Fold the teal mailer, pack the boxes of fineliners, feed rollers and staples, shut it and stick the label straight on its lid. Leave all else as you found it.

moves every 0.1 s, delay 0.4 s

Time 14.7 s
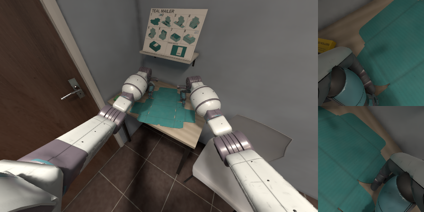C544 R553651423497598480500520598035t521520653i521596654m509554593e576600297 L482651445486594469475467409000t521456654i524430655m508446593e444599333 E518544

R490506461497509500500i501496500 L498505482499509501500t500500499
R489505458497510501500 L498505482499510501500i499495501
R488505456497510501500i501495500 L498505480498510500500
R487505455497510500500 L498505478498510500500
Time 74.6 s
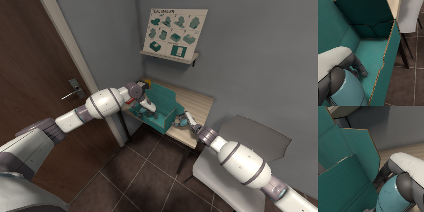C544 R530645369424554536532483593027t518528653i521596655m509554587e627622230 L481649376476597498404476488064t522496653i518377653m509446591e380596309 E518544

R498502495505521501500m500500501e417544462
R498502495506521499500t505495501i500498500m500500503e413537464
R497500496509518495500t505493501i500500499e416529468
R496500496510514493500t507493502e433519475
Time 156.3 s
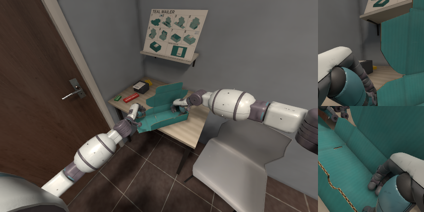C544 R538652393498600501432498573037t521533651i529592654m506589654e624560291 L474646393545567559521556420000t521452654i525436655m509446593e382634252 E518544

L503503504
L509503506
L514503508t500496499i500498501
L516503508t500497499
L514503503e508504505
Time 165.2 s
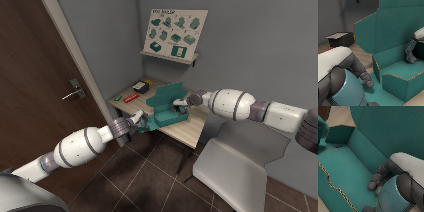C544 R538652393498600501432498573037t521533651i529592654m506589654e624560291 L483645359549583525512522403024t521473652i523410657m509446591e363616258 E518544

L490510476513484495500
L491511476513485495500t501499500e556526411
L491515476513485495500t501499500e562519414
L493521478512486495500i499501500e566513420
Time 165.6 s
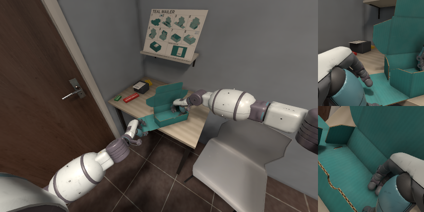C544 R538652393499600501432498573037t521533651i529592654m506589654e624560291 L479647351549574546531535412023t521473653i523412655m509445593e369627235 E518544

L496531480509490496500t500499500e562507435
L501544485e546503457
L503547495501498500500e529503480
L502537507e516506500
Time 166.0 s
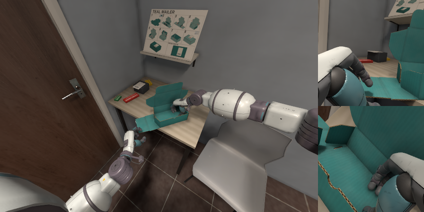C544 R538652393498600501432498573037t521533651i529592654m506589654e624560291 L474650341542561568551546427022t521472653i523412655m509445593e390636201 E518544

L500523517e507508512
L498511523e501509518
L498499524e497507519
L498487521e493505518
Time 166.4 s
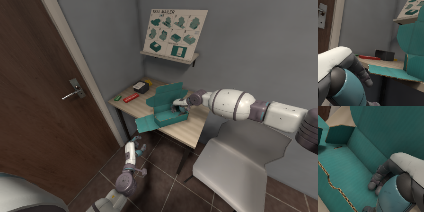C544 R538652393499600501432498573037t521533651i529592654m506589654e624560291 L474665336538555574556550434021t521471653i522413655m509445593e408638182 E518544

L499478516500502502500e485500517
L499472512502506505500e471495519
L499471511503511509500
L499476512504514512500
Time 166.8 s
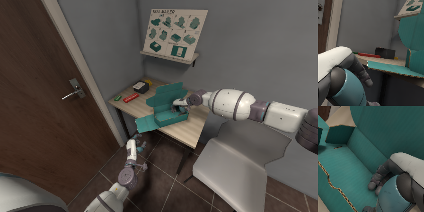C544 R538652393498600501432498573037t521533651i529592654m506589654e624560291 L473667344538555574557550434021t521471653i522413655m509445593e410642188 E518544

L500480514505515512500
L501483515505515512500i500500499
L501484516505515513500
L502485516505515513500e452474544
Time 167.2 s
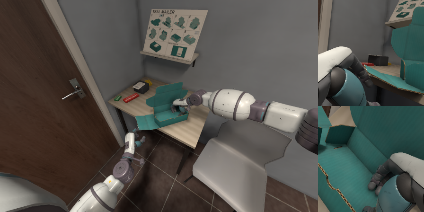C544 R538652393499600501432498573037t521533651i529592654m506589654e624560291 L472655348541556572545556431021t521471653i522413655m509445593e399640196 E518544

L504486517505516513500i500498500
L506486518505516512500
L507487518504515512500
L508487518504515513500
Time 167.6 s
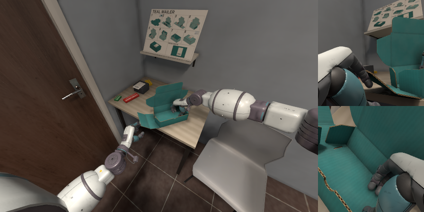C544 R538652393499600501432498573037t521533651i529592654m506589654e624560291 L473648352545559568519568429021t521471653i523415654m509445593e380633210 E518544

L509488518505515513500i499497501
L510489518505515513500
L512491518504516512500
L513491519504516513500
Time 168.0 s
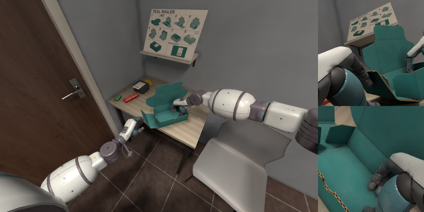C544 R538652393499600501432499573038t521533651i529592654m506590654e624560291 L475642358548562562492574433021t521471653i523414654m509445593e364621229 E518544

L513494520504516513500
L514495520505515513500i500497501
L515497519504514511500
L516499518503513510500
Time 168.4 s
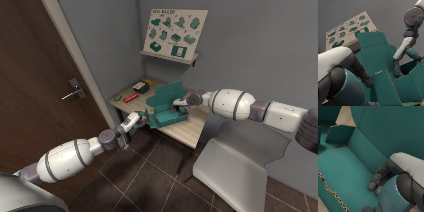C544 R538652393499600501432499573038t521533651i529592654m506590654e624560291 L479637363549566556465574443021t521471653i522413655m509445593e353607249 E518544

L516501517503511509500i499500500e504478537
L516502518503510508500i500502499e507483534
L519505518502508507500e511488533
L521506518501506505500
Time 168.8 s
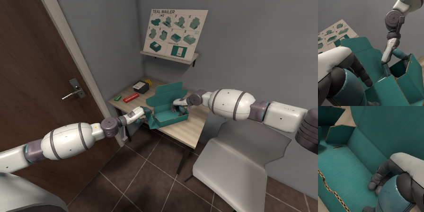C544 R538652393499600501432499573038t521533651i529592654m506590654e624560291 L486635370548571551440569460023t521471653i522411656m509445593e350590274 E518544

L521508516499503504500
L519508512497500504500t501498500
L517507511496499505500t501497500
L515506508496498505500e511482527
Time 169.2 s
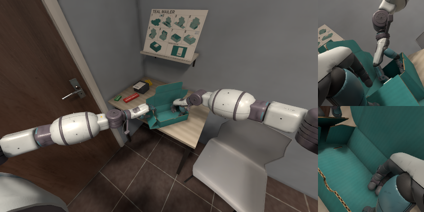C544 R538652393499600501432499573038t521533651i529592654m506590654e624560291 L492635375547574549430564469023t521472653i522413655m509445593e352585284 E518544

L510506507496499505500t501498500e508487519
L506505504e504494509
L502503504499500501500e501497503
Lt501500500
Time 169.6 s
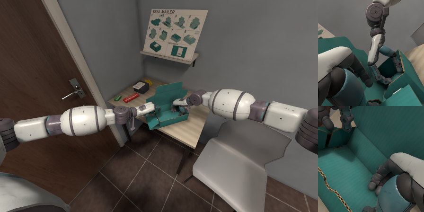C544 R538652393499600501432499573038t521533651i529592654m506590654e624560291 L498637379542578546425559468021t521471653i522413655m509445593e357579297 E518544

hold
hold
L499494502t501501500
L496485501
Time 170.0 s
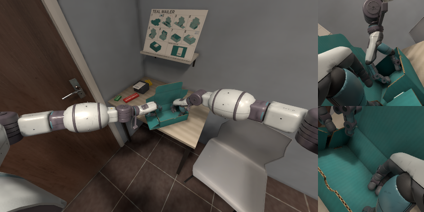C544 R538652393499600501432499573038t521533651i529592654m506590654e624560291 L500638379539581544424555466020t521470653i522413655m509445593e360575302 E518544

L491479497
L486481491
L478487482
L472492474
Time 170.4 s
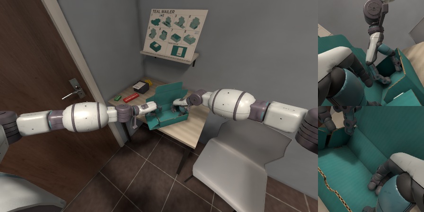C544 R538652393499600501432499573038t521533651i529592654m506590654e624560291 L499634379539581544424555466021t522471653i522413655m509445593e358572302 E518544

L469495470t499500500
L470496472
L481499483
L494501495
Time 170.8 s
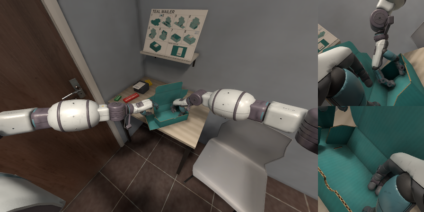C544 R538652393499600501432499573038t521533651i529592654m506590654e624560291 L492628373539581544424555466021t522471653i522413655m509445593e353567297 E518544

hold
hold
hold
hold
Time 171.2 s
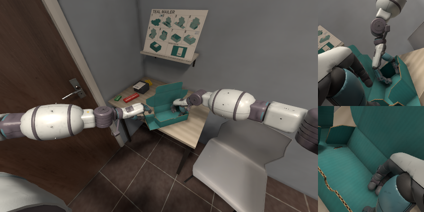C544 R538652393499600501432499573038t521533651i529592654m506590654e624560291 L482625362539581545424555466021t521471653i522413655m509445593e344560284 E518544

L502504500498494495500t500496500i500503500e499504497
L503505496496488490500t500493500i500507500e499511493
L505504493496485487500t500490500i501510500e499517490
L505503493496485487500t500496500i501505500
L505503494496485486500t500496500i501505500
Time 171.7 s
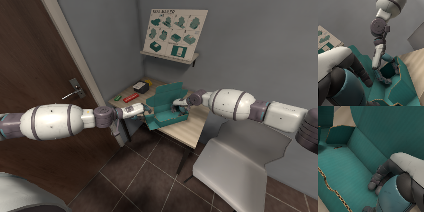C544 R538652393499600501432499573038t521533651i529592654m506590654e624560291 L482625362539581544424555466021t521471653i522413655m509445593e343560284 E518544

L505505494496485486500t500498499i500503499
L505505494496485487500t501487496i502514496m500500497
L505504494496485488500t500499500i500501500m499500500
L505505493496485487500t501494499i501506499m500500499
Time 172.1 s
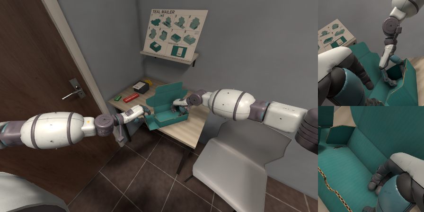C544 R538653393499600501432499573038t521533651i529592654m506590654e624560291 L484626359543577548441564450008t521462653i523421655m509445593e343565281 E518544

L505508493496485487500t500506502i499493502m500500502
L505514492496485488500t500499500i500501500m500500501
L504518491496485488500t499504501i499495501
L503522491496484488500
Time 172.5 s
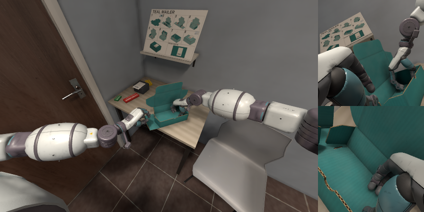C544 R538653393499600501432499573038t521533651i529592654m506590654e624560291 L485626356547571553466570437000t522455651i525430653m509445591e345575278 E518544

L502523491496484488500
L503524491496484488500
L503523491496484488500
L504523491496484488500
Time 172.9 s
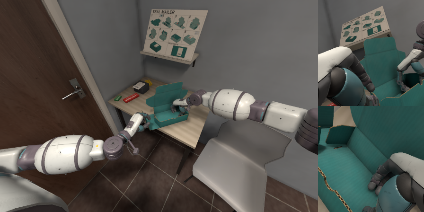C544 R538653393499600501432499573038t521533651i529592654m506590654e624560291 L487629351548565559494569428001t522457652i524427654m508445593e349589274 E518544

L504523491496484488500
L503524491496484488500
L504525492496485489500e528536476
L506536496497488491500e528532480
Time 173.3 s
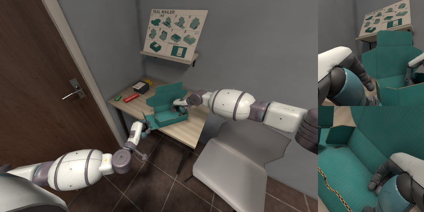C544 R538653393499600501432499573038t521533651i529592654m506590654e624560291 L487637347545560566522564426004t521460653i524424654m508445593e358607265 E518544

L508548500498491494500e527528484
L508554507499495497500e523522490
L507549514e519515498
L503532522499500500500
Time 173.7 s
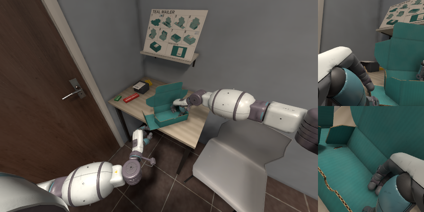C544 R538653393499600501432499573038t521533651i529592654m506590654e624560291 L487645343540556572548554431004t521460653i524424654m508445593e369623255 E518544

L500514525
L497502527
L497498525
L498489517499501502500e494493512
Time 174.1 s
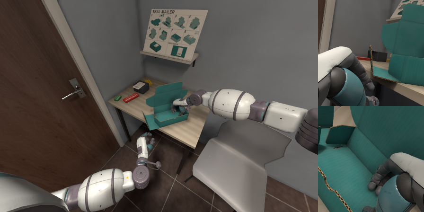C544 R538652393499600501432499573038t521533651i529592654m506590654e624560291 L490663344538554575557550435004t521460653i524424654m508445593e378632251 E518544

L500481508499503503500e490490511
L501485503e492492507
L501495502
hold
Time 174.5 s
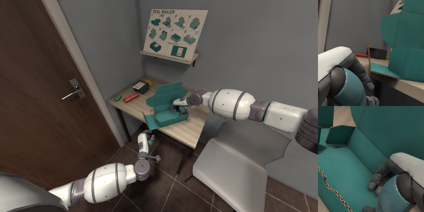C544 R538652393499600501432499573038t521533651i529592654m506590654e624560291 L489666353538555575557550435004t521460653i524424654m508445593e380632255 E518544

hold
Li500500501
hold
hold
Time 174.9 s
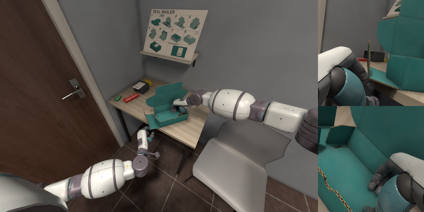C544 R538652393499600501432499573038t521533651i529592654m506590654e624560291 L489660355538556573554551433004t521460653i524424654m508445593e377629258 E518544

L501502503
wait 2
L500495503500506506500
L499489503500512511500i500501499
L498487504501515514500
L499491504502515513500
L500492505504516512500
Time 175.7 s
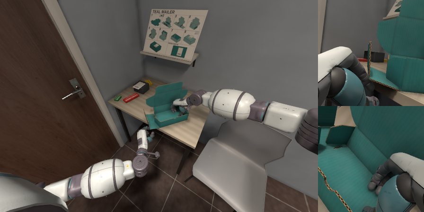C544 R538652393499600501432499573038t521533651i529592654m506590654e624560291 L489659355539557572551552432005t521460653i523424656m508445593e376628258 E518544

L500492506505517512500e476467519
L500492509506517510500i499496501e478467519
R504529496 L500492513507517509500i499494501
L500493515508518508500i498491502
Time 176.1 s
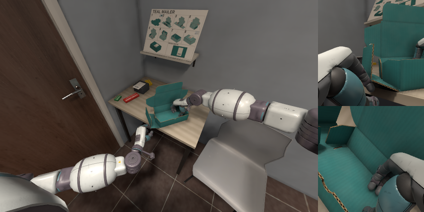C544 R539652393499600501432499573038t521532651i529592654m506590654e624560291 L489656354542562567529560426003t521460653i524427654m508445593e368619263 E518544

L500493517508518508500i498488503
L500494517508517508500i498486503
L501494517509516508500i497484504
R502504503500500500500 L501505498497496498500
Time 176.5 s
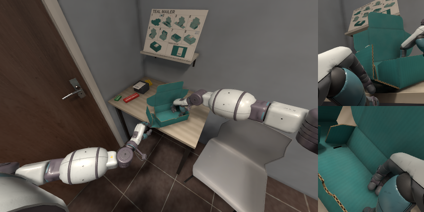C544 R539652393498600501432498573038t520531652i529591653m506590654e625560291 L488652357549562562500571430000t521460653i525433652m508445593e358604270 E518544

Li499496501
L502507493i500499500
Li500502499
Li500502499
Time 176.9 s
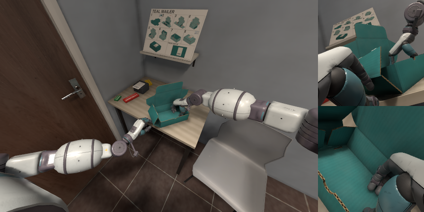C544 R539652392499600501432499573039t520531652i529590654m506590654e624560291 L487650361554560559481577440006t521460653i523420656m508445593e354597273 E518544

Li500502499
R500508499 Li500502500
R500511499 Li500502500
R501514499 Li500502500
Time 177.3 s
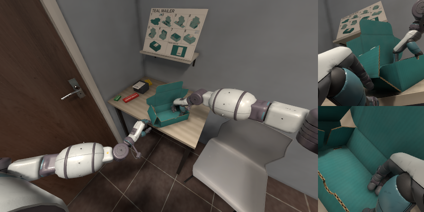C544 R539652392499600501432499573041t521530652i529591654m506590654e624560290 L487651358552561560491574433007t521460653i523420656m508445593e355601270 E518544

R501517499
R501519499 Li500501500
R501520499 Li500501500
hold
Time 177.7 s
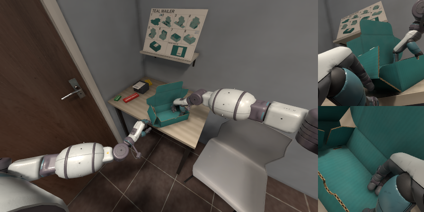C544 R539652393499600501432498573041t521529652i529591654m506590654e624560290 L487651358552561560491574433005t521460653i523423655m508445593e355601270 E518544

R501520499
hold
hold
R501521499 L503500509504503504500e501497507
